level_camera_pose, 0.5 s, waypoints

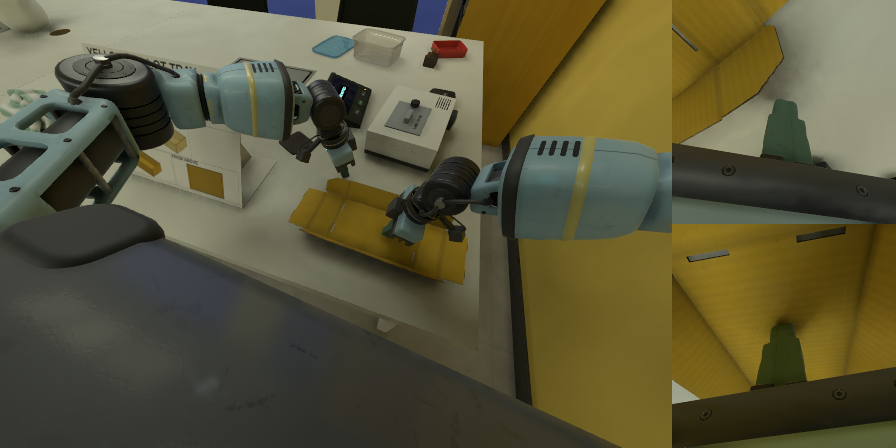R 125 463 273, -26 95 17, -34 7 -94, 0. L 24 451 454, 23 97 9, -34 -1 94, 0. Camera 1229, 0 84 53, 100 0 0
R531616318474595517466507406000 L506613363523597509466499594000

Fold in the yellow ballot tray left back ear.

R532620319474595516467507406000 L499613353523597509466499594000
